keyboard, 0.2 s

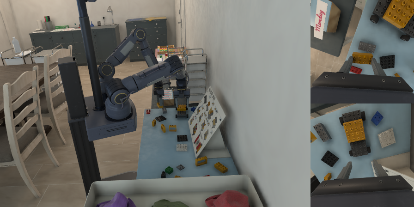R 139 774 1598, 1 100 1, 98 -1 -19, 64. L -22 807 1740, 0 100 0, 30 0 -96, 57. Base. Camera 883, -3 42 91, 100 7 0

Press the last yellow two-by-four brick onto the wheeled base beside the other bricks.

R> a1 r5 s49 e4 L> d21 r7 w1 q8 x11
